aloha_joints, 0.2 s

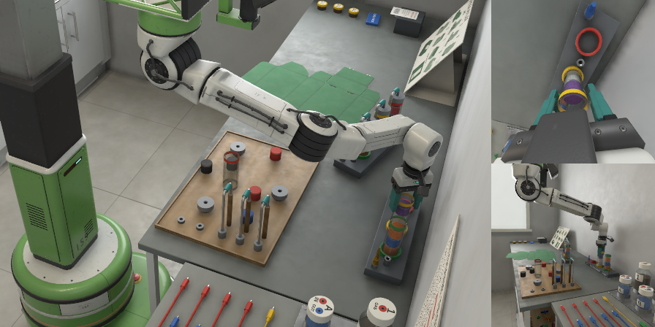R joints 6 76 -102 66 82 -74 -63, 927 228 931, 0 1 -100, 82 57 0, 56. Torso joints 548. Base. Camera 938 -1114 2121, -26 71 -65, 92 38 6
[0.112, 1.326, -1.772, 1.148, 1.428, -1.288, -1.099, 0.60, 0.548, 0.000, 0.000, 0.000]

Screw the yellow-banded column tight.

[0.112, 1.327, -1.772, 1.147, 1.428, -1.288, -1.098, 0.44, 0.548, 0.000, 0.000, 0.000]
